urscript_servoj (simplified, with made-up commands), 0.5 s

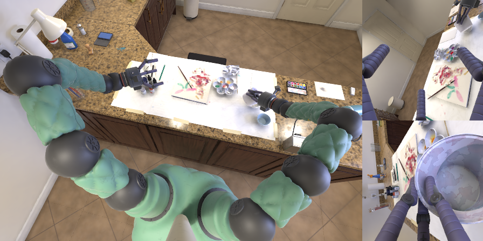R joints 28 56 7 79 79 43 76, 696 -246 138, 61 63 -47, 32 -74 -59, 13. L joints 35 17 26 100 79 73 8, 541 233 371, 56 -82 -7, -79 -51 -32, 102. Torso joints 442. Camera 36 14 980, 42 10 -90, 23 -97 0
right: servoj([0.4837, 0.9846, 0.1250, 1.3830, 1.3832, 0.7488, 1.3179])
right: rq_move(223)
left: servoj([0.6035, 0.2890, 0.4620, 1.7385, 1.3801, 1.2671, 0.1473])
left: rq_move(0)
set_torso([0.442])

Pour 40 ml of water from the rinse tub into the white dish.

right: servoj([0.5106, 1.0467, 0.0877, 1.3183, 1.3068, 0.8508, 1.4887])
right: rq_move(255)
